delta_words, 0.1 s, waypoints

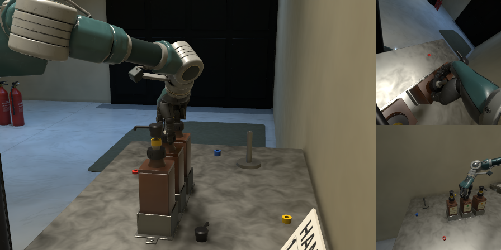R -54 309 1022, -1 100 -1, -24 1 97, 38, tips 14 19 124, 24 72 125, 6 72 125, -10 40 59, -22 40 53. Base. Camera 506, 0 27 96, 100 0 0

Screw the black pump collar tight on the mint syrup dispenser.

R left 1 down 1 cw 11 tipright 1 open 3t501498500i500502500m500501500r500500500l501501500 B500500500
